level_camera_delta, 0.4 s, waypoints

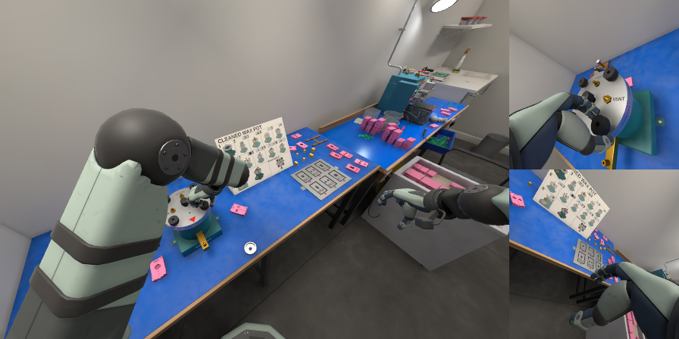R 392 423 275, 1 100 0, -9 0 100, 65, tips 13 1 105, 20 78 106, 6 78 106, -8 34 56. L -180 496 361, 0 100 0, 100 0 -9, 40, tips 13 -13 104, 20 -65 105, 5 -65 105, -8 -34 55. Base. Camera 1500, 0 67 74, 100 0 0

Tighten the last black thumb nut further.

R500500500500500500501t500500500i500500500m500500500r500500499 L500500500500500500490t500494500i500505500m500507500r500500500 B500500500
